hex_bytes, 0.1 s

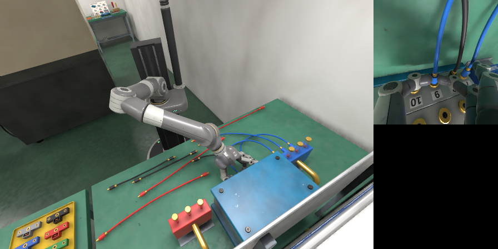R 161 754 403, 52 82 -24, 79 -35 51, 10, tips 0 -20 159, 30 94 177, 0 13 161, -30 103 173. Base. Camera 811, -9 70 71, 99 12 0

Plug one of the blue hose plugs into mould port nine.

800800800800800800FFF8008197E78008008008007D97E0800800800800800800
